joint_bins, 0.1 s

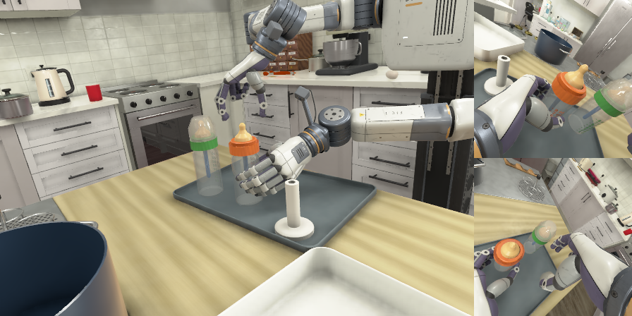R joints 87 32 -88 92 -128 100 -75, 629 -193 188, 1 0 -100, 66 -75 0, 74, tips 15 2 124, 24 91 126, 7 91 125, -10 41 66, -21 39 59. L joints 46 4 -69 70 -19 -45 144, 689 -126 74, 50 -74 -44, -83 -56 -1, 55, tips 16 -13 124, 21 -81 125, 4 -83 126, -13 -81 122, -27 -79 109. Torso joints 697. Camera 1091 370 337, -57 -75 -33, -77 63 -10

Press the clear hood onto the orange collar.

124 140 125 140 124 117 120 195 128 128 128 128 128 128 128 128 128 128 128 128 128 128 128 128 128 128 128 128 128 128 107 127 127 128 128 128 128 128 128 128 128 129 128 128 128 128 128
